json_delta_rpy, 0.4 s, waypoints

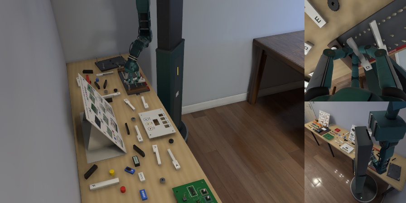R 45 247 59, 5 -4 -100, -26 -97 3, 15, tips 0 -15 150, 16 9 152, -12 7 150. Base. Camera -791 1507 954, 39 -72 -58, -89 -46 -3

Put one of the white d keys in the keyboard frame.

{"arm": {"position": {"x": -0.4, "y": 0.3, "z": -2.3}, "rotation": {"roll": 0.0, "pitch": 0.1, "yaw": 0.2}, "grip": 0.00, "thumb": {"thumb_x": 0.0, "thumb_y": 6.0, "thumb_z": -2.8}, "index": {"index_x": -12.4, "index_y": -7.7, "index_z": -6.8}, "middle": {"middle_x": 8.4, "middle_y": -4.9, "middle_z": -4.7}}}
